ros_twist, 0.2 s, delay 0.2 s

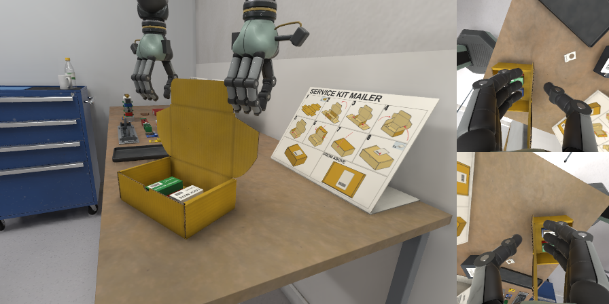R 659 -160 251, 0 0 -100, -100 -1 0, 36, tips 0 -28 145, 23 26 147, 0 26 146, -23 25 146. L 663 154 249, 0 -1 -100, 100 -1 0, 36, tips 0 28 145, 23 -26 147, 0 -26 147, -23 -26 147. Base. Camera 235 -429 310, 75 59 -31, 62 -78 3

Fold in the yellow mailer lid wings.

right_twist: {linear: {x: -0.007, y: 0.003, z: -0.001}, angular: {x: 0.00, y: 0.00, z: 0.00}}
right_gripper: {position: 0.036}
right_thumb: {thumb_x: 0.000, thumb_y: 0.000, thumb_z: 0.000}
right_index: {index_x: 0.000, index_y: 0.000, index_z: 0.000}
right_middle: {middle_x: 0.000, middle_y: 0.000, middle_z: 0.000}
right_ring: {ring_x: 0.000, ring_y: 0.000, ring_z: 0.000}
left_twist: {linear: {x: -0.006, y: -0.002, z: 0.004}, angular: {x: 0.00, y: 0.00, z: 0.00}}
left_gripper: {position: 0.037}
left_thumb: {thumb_x: 0.000, thumb_y: 0.000, thumb_z: 0.000}
left_index: {index_x: 0.000, index_y: 0.000, index_z: 0.000}
left_middle: {middle_x: 0.000, middle_y: 0.000, middle_z: 0.000}
left_ring: {ring_x: 0.000, ring_y: 0.000, ring_z: 0.000}
cmd_vel: {linear: {x: 0.000, y: 0.000}, angular: {z: 0.00}}
